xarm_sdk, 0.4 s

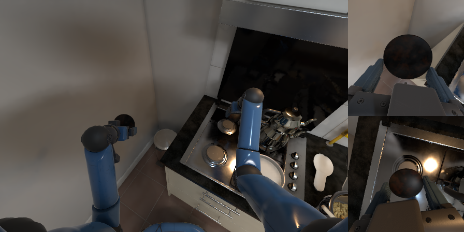R 654 -330 208, 36 -4 -93, -10 -100 0, 70. L 487 220 301, 65 0 -76, 0 -100 0, 92. Base. Head 0 50. Camera 107 0 849, 64 0 -77, 0 -100 0
right.set_servo_cartesian([654.0, -330.4, 207.9, 179.9, -21.4, -5.6])
right.set_gripper_position(634)
left.set_servo_cartesian([486.9, 219.6, 300.8, 179.8, -40.9, -0.1])
left.set_gripper_position(834)
base.move(0.0, 0.0, 0.0)
head.move(0.1, 50.0)

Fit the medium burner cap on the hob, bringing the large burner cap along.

right.set_servo_cartesian([676.8, -333.7, 148.2, 179.9, -6.7, -5.6])
right.set_gripper_position(543)
left.set_servo_cartesian([486.9, 219.5, 301.0, 179.8, -40.9, -0.1])
left.set_gripper_position(748)
base.move(0.1, 0.0, 0.0)
head.move(0.2, 49.9)
